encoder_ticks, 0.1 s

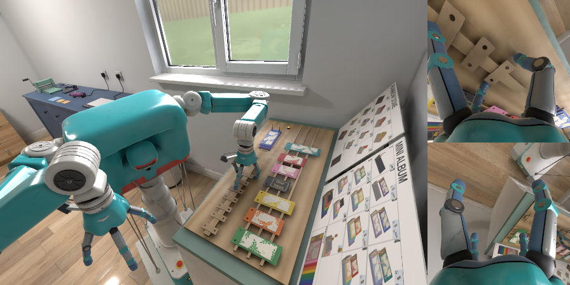R joints 87 45 -46 98 -85 116 162, 456 -163 208, -1 -1 -100, 0 100 -1, 126, tips 0 -73 123, 72 0 123, 0 72 123, -72 0 123. L joints 46 73 -40 129 83 -96 82, 359 312 24, -1 1 -100, -94 -34 1, 64, tips 0 41 124, 96 0 108, 0 -36 124, -96 0 109. Torso joints 325. Base. Camera 814 -109 611, -70 44 -56, 60 79 -13
3037,2562,1529,3160,1083,3365,3888,126,0,-73,123,72,0,123,0,72,123,-72,0,123,2568,2875,1595,3517,2987,952,2983,64,0,41,124,96,0,108,0,-36,124,-96,0,109,325,0,0,2048

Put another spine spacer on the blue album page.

3037,2562,1529,3160,1083,3365,3888,126,0,-73,123,72,0,123,0,72,123,-72,0,123,2568,2875,1595,3517,2987,952,2983,52,0,35,123,96,0,108,0,-32,124,-97,0,109,325,0,0,2048
